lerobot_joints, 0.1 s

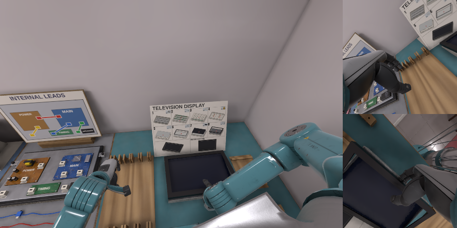R joints 45 48 -114 121 12 -71 -65, 244 -242 81, 77 -19 -62, -60 15 -79, 40, tips 15 19 124, 24 75 125, 6 74 125. L joints 3 14 -35 119 -8 -78 33, 377 98 182, 4 -2 -100, -99 11 -4, 53, tips 16 -12 124, 21 -79 125, 4 -80 125. Torso joints 511. Base. Head -20 45. Camera 96 -28 751, 67 -25 -70, -35 -94 0
{"right_j1.pos": 44.7, "right_j2.pos": 48.1, "right_j3.pos": -114.1, "right_j4.pos": 120.6, "right_j5.pos": 11.7, "right_j6.pos": -70.9, "right_j7.pos": -65.0, "right_grip.pos": 42, "right_thumb_x.pos": 15.1, "right_thumb_y.pos": 19.4, "right_thumb_z.pos": 124.0, "right_index_x.pos": 23.9, "right_index_y.pos": 74.9, "right_index_z.pos": 125.5, "right_middle_x.pos": 6.2, "right_middle_y.pos": 74.4, "right_middle_z.pos": 125.5, "left_j1.pos": 2.8, "left_j2.pos": 14.3, "left_j3.pos": -35.3, "left_j4.pos": 119.1, "left_j5.pos": -7.7, "left_j6.pos": -77.9, "left_j7.pos": 33.2, "left_grip.pos": 55, "left_thumb_x.pos": 15.5, "left_thumb_y.pos": -11.6, "left_thumb_z.pos": 124.4, "left_index_x.pos": 20.9, "left_index_y.pos": -78.6, "left_index_z.pos": 125.3, "left_middle_x.pos": 4.4, "left_middle_y.pos": -80.4, "left_middle_z.pos": 125.3, "t1.pos": 510.7, "forward.pos": 0.0, "left.pos": 0.0, "turn_left.pos": 0.0, "pan.pos": -20.2, "tilt.pos": 44.8}

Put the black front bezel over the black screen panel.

{"right_j1.pos": 47.8, "right_j2.pos": 48.6, "right_j3.pos": -113.3, "right_j4.pos": 118.9, "right_j5.pos": 23.3, "right_j6.pos": -65.9, "right_j7.pos": -70.6, "right_grip.pos": 41, "right_thumb_x.pos": 15.0, "right_thumb_y.pos": 19.5, "right_thumb_z.pos": 124.0, "right_index_x.pos": 23.9, "right_index_y.pos": 72.7, "right_index_z.pos": 125.5, "right_middle_x.pos": 6.2, "right_middle_y.pos": 74.2, "right_middle_z.pos": 125.4, "left_j1.pos": 2.6, "left_j2.pos": 13.3, "left_j3.pos": -38.7, "left_j4.pos": 116.2, "left_j5.pos": -9.2, "left_j6.pos": -71.9, "left_j7.pos": 32.4, "left_grip.pos": 47, "left_thumb_x.pos": 15.5, "left_thumb_y.pos": -15.6, "left_thumb_z.pos": 124.4, "left_index_x.pos": 20.9, "left_index_y.pos": -73.6, "left_index_z.pos": 125.3, "left_middle_x.pos": 4.4, "left_middle_y.pos": -75.4, "left_middle_z.pos": 125.3, "t1.pos": 510.7, "forward.pos": 0.0, "left.pos": 0.0, "turn_left.pos": 0.0, "pan.pos": -20.1, "tilt.pos": 44.8}
